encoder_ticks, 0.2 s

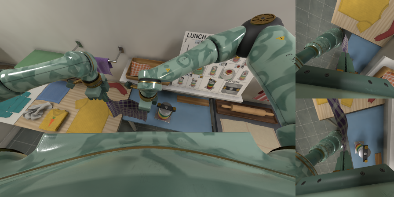R joints 90 11 -112 117 -125 77 9, 281 12 451, 2 10 -99, 98 -20 0, 2. L joints 63 54 -77 126 113 -111 15, 316 208 472, -8 -3 -100, 100 -3 -8, 2. Torso joints 668. Base. Camera 77 0 908, 48 0 -88, -1 -100 0
3078,2172,770,3381,627,2919,2149,2,2762,2659,1173,3481,3332,780,2219,2,668,0,0,2048

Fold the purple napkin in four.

3097,2141,770,3365,659,2960,2139,1,2719,2675,1194,3501,3268,811,2120,0,668,0,0,2048
